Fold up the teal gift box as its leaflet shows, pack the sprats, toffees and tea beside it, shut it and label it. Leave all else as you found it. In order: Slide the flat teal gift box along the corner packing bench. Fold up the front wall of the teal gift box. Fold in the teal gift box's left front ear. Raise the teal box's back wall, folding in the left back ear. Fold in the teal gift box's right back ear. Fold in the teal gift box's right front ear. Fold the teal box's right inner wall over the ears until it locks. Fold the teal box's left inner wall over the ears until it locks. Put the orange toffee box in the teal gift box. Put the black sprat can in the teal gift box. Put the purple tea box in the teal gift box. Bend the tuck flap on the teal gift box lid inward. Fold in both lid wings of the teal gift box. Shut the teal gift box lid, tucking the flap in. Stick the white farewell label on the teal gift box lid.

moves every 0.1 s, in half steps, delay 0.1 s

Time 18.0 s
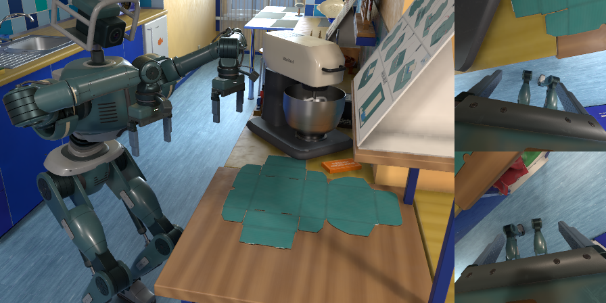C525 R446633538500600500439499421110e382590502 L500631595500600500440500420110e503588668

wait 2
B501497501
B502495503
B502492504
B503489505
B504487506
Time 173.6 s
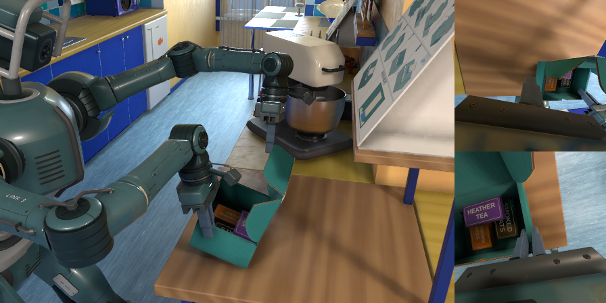C525 R488645453521598495474500403009e444599389 L525625516494597475476474406000e468580572

R483520504493498474500
R486518504494498476500
R490516502495500481500
R493512502496500486500
R494508501498500490500
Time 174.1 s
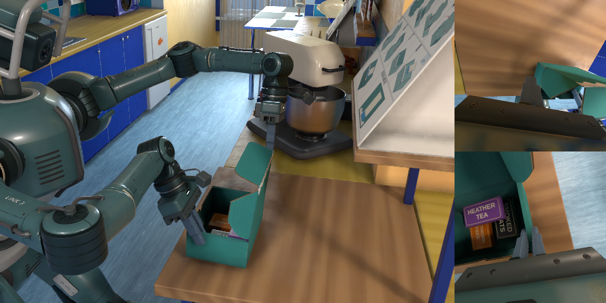C525 R485650454544589489475501403009e443600387 L525625516494597475476474406000e468580572

R496506502499500494531
hold
hold
hold
hold
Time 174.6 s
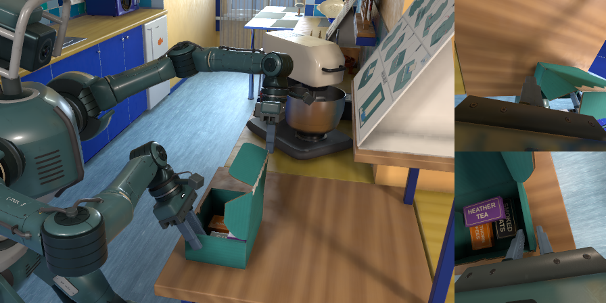C525 R484651454548587488475501403030e443601387 L525625516494597475476474406000e468580572

hold
R500498500498500499500
R494488501
R487474503500500500496
R483456499503498503500
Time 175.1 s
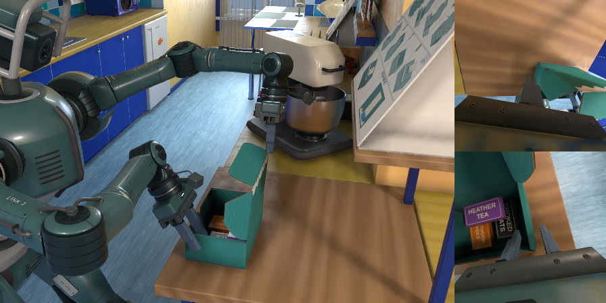C525 R483650454549587488475500403040e443600387 L525625516494597475476474406000e468580572

R481442492506498505480
R489440470512496510500
R501446449519494518481
R516456433525492523500
R529462430526492524490 L501500498
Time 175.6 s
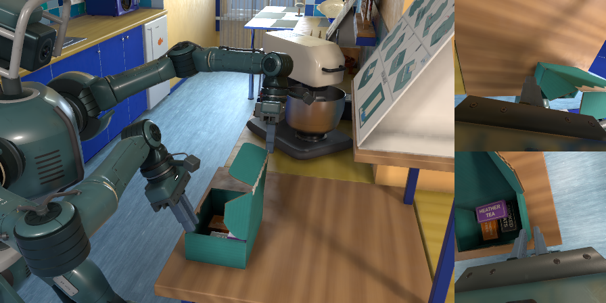C525 R480637448542591497478507403010e436595379 L525625516494597475476474406000e468580572

R547464440525494526500 L501500496
R564464454525496526500 L499502492
R571474473520498527500 L498504480
R571482489515498526500 L497504469
R565492507509498520500 L497504463
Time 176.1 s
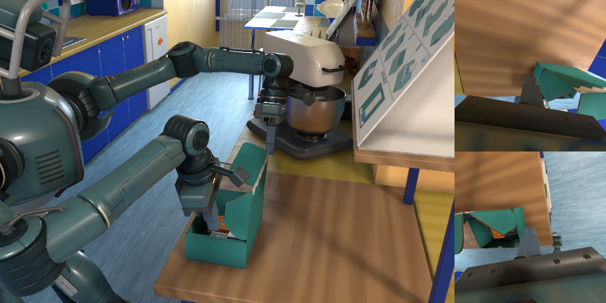C525 R494627435518596521478524405000e432596374 L525626514494597475476474406000e468580571

R553502521504500514500 L495504465
R538504526502502507500 L496502471
R523502522 L497502479
L496502489
R503500503498500499500
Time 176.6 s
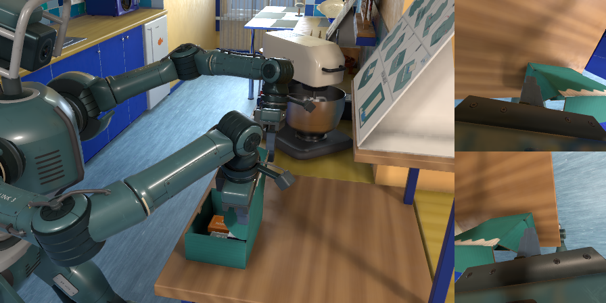C525 R506626439506596526476527407000e442595387 L524626506494597475476474406000e470580567

L500500500
hold
hold
R502500507 L498500493
R504500514 L493500486499500502500
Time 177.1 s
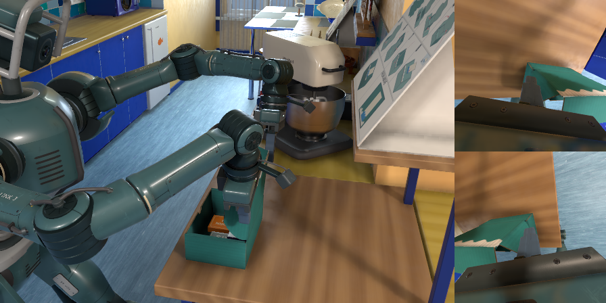C525 R506626440506597525476526407000e442595387 L524627505494597475476474406000e470580567

R506500524 L489500478e499490492
R507500529 L488500474e500490490
R505500528 L488498474
R503500521 L490500481
R503502518 L493500484
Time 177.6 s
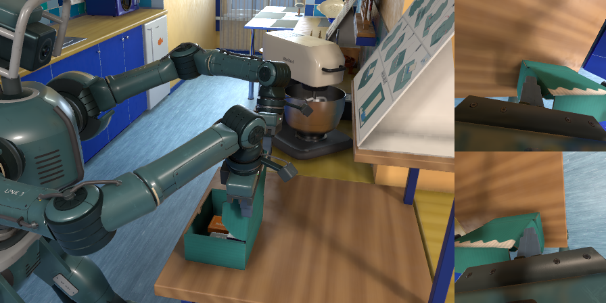C525 R508626446506597525476526407000e445594391 L521626499493597475476474406000e471579564

R504502517500500500500 L496500483
R504502514 L496500486
R503502513 L497500487
R503502513
L498500490497502500500
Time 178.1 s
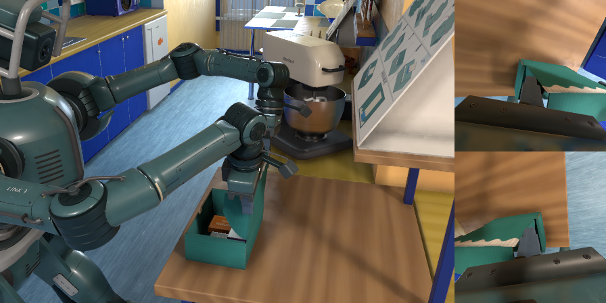C525 R508626447506597524475525406000e446594393 L521626498493597476476475406000e471579563

hold
hold
R494502513 L491500492
R487502515 L482502493
R478504518 L473504495
R472508521 L466506498
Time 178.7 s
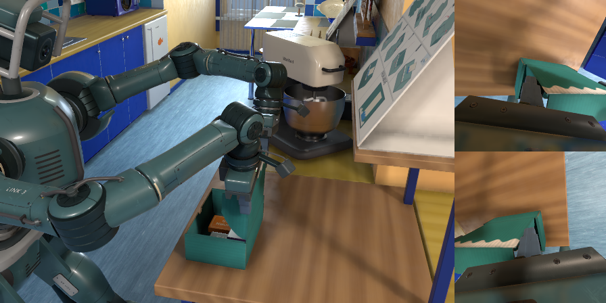C525 R507626448506597523475524406000e445594393 L519626498494597476476475406000e471579564

R469510521 L464510499
R469514521 L464512499
R469518521 L464516499
R471520520 L466520498
R473524520 L468522497e493500515
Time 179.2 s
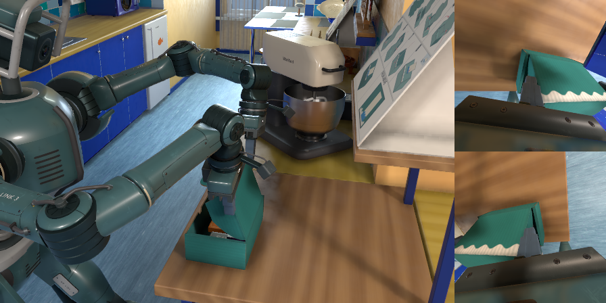C525 R498629450507597523475524406000e443595388 L511629500494597475476475406000e468579571

R475526521 L468526497
R479530519 L473528495
R480532517 L475530495
R483534517 L478532495
R486536517 L478534495
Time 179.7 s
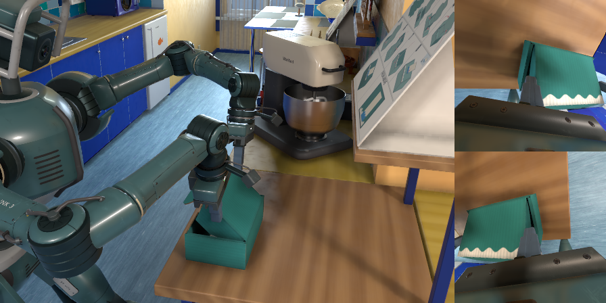C525 R492635452507597523475524406000e441599384 L504634502494597476476475406000e466580576

R489536517 L482536493
R490536515 L485534493
R493530515 L488528493
R496522515 L492522491
hold
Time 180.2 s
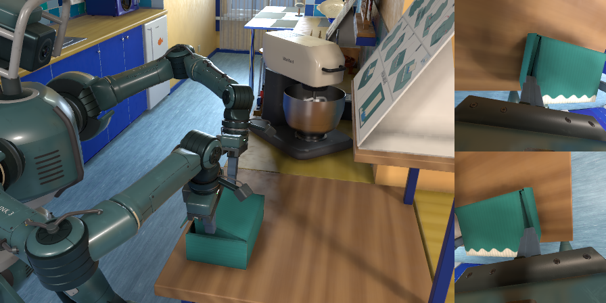C525 R489642452507597523475524406000e439603382 L501642502494597476476475406000e465583579

R500506513
hold
hold
R504496511 L499494489
R505486509 L502486488
R511474509 L507472488
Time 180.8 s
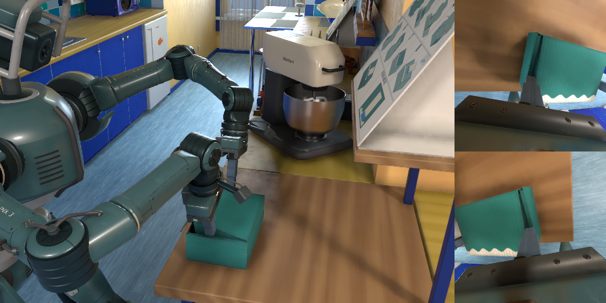C525 R489643453506597523475524406000e439603382 L501643503494597476476475406000e465584579

R512468507 L509466489
R509472502 L509472495
R504482495 L507482501
R500492484 L508490512497500500500
R499498473504500498500 L508488522499496502510e490492512
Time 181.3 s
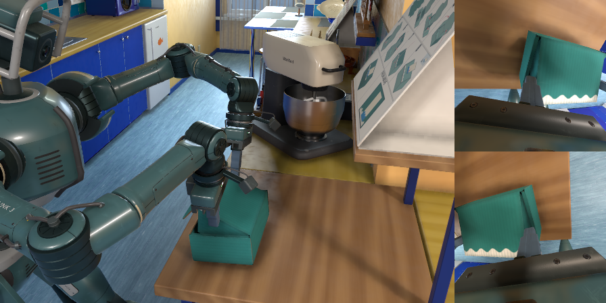C525 R491636452506597524475525406000e440600383 L504636503493597475476474406000e465582578

R512506461511500493500 L502468525503486503500
R529512456519500490500 L496442520507474504518
R547518453527500486500 L488426508512462505500
R558524458533498486500 L483422496513454506513
R569536466534498487500 L478438479515450507500
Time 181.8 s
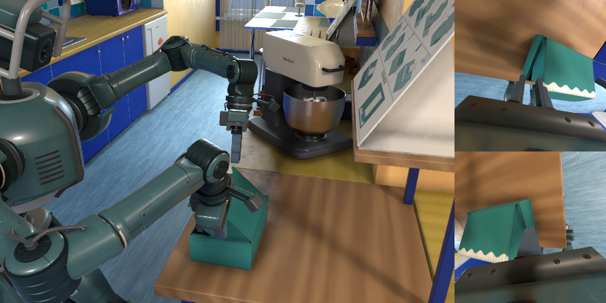C525 R497638442512592537478539411000e434606376 L503625507495598478494478403021e462576580

R576546480535500490500 L474460468513450506512e498454465
R575548500532500493500 L472474461511450506500e498456462
R563544518528500495500 L472478459511450506510
R543536546521500497500 L474486456511448506500
R523526563514500499500 L480496455510448503510
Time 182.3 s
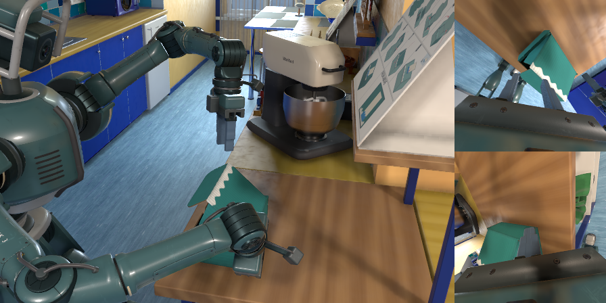C525 R515649439519575563483566426000e435618380 L496613499497599488540490409050e461565570

R508514569 L483502455509448502500
R500506560503500500500 L486506454507448504510
R497502544 L484508453507448504500e498476446
R497502529 L484508453509448502510e496474445
R497500513 L485506452509448502500e496478442
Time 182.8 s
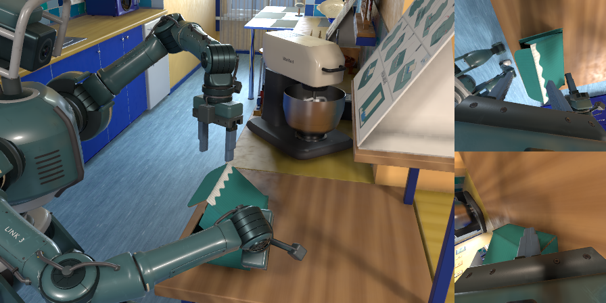C525 R518653454519571568483571431000e439622387 L492614486497600495578499437069e462558557

R499500504 L486508454507452504500
L488506464506460502500
L492504475504470501500
L495502488
L498500496500496500500
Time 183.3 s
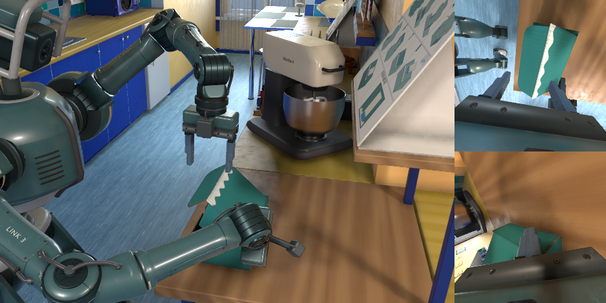C525 R518653456519571568483571431000e440622387 L488615476496600501596504473079e461554544

hold
hold
R496500499 L504512498500500500497
R493500499500498500500 L508528496
R493500499 L514544493500498500500
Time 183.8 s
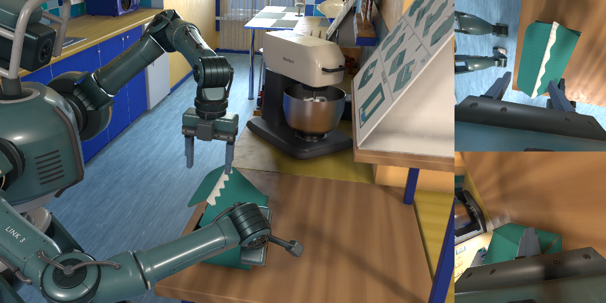C525 R517653456519571568483571431000e439622387 L489617475496600501597504475076e462555543

R494500498 L515554491500498500497
R496500499 L512556492500498497500e511516486
L509550495499500494496
L504536498496500489500
L500528500494500482492
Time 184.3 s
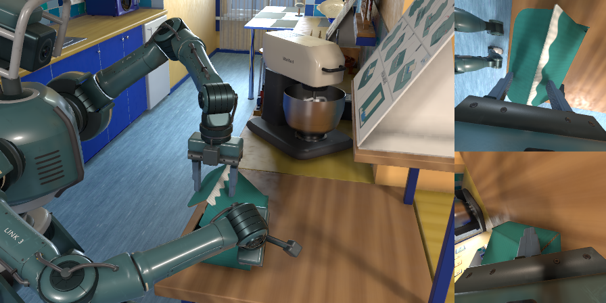C525 R516653456518571568484571431000e439623386 L492630473499600500597501476069e465559541

L500520500494500476500
L500516500495500475490
L503512500495500475492
L506510499494500476494
L510506498494500479500
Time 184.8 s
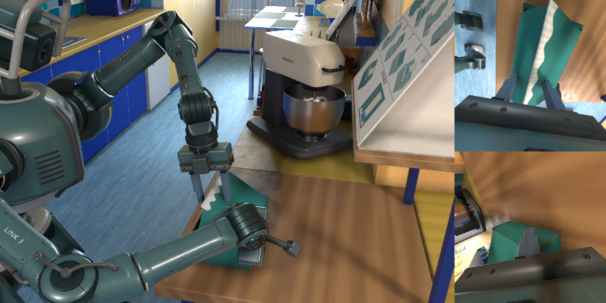C525 R516653456518571568484571431000e439623386 L492635473521598495595479476053e462555543

L510504498496500483492
L508504499496500486500e488484493
L506504499498500490500
L506502499499500492497
L504504498499500494500
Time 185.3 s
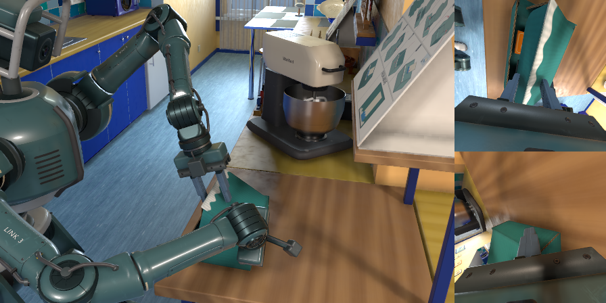C525 R516653456518571568484571431000e439623386 L494636472533594491591465477041e459551543

L500508500498500496500
L497512500500500497504
L495514503
L492516504500498500512
L490518502502498504500
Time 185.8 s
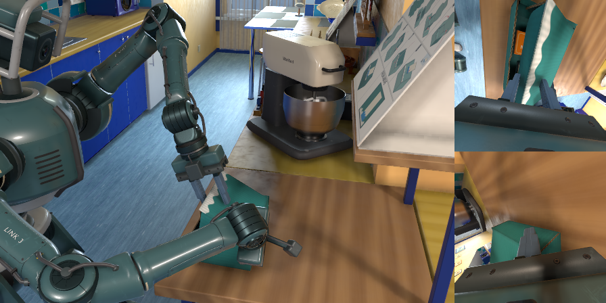C525 R516653456518571568484571431000e439623386 L493638472537593491590462477041e459551542

L489518504502500510521
R501500498 L486516504503500515500
R501498493 L486514504505500519520
R499490476 L486516504506500521500
R499482457498500499500 L487516503505500519500
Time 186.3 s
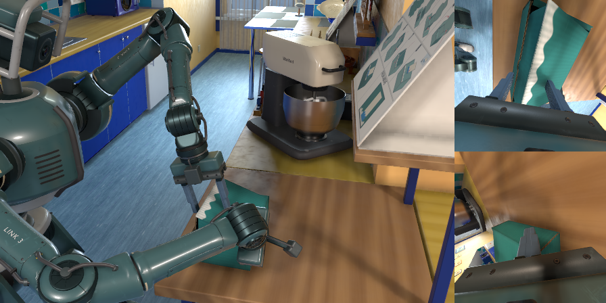C525 R516653455518571568484571431000e439622386 L490641473526596493593473477067e461553542

R491472438492500501500 L487518503505500519500
R480466424483500502500 L489520501504500517500
R466462422477500502500e471454453 L492522501503500515500
R449462430475500505500 L494522501503500513500
R428464449473500504500 L496512502502500510500
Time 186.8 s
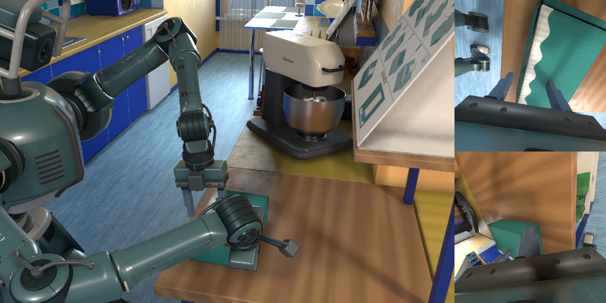C525 R510645437518579558483561422000e434615377 L488646474512599497596487476068e465559542

R410468467473500504500 L495498503
R399470478475500505500 L491474508
R396468481475500505500 L487454513500500500497e481474520
R396468481475500505500 L481444529e475468536
R396470481475500505500 L478446549500500500479e471468557
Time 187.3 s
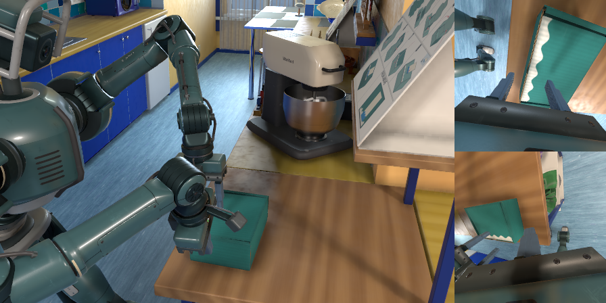C525 R485636428515591537481540410000e421606365 L485641476509600498597490476064e464558544

R395470483475500505500 L471452570499500494500
R395468483476500504500 L465462586499498489466
R396466481476500504500 L458468595496498483500
R394468480473500504500 L456472601495498481463
R396468481475500505500 L453472601495498481500e435520623
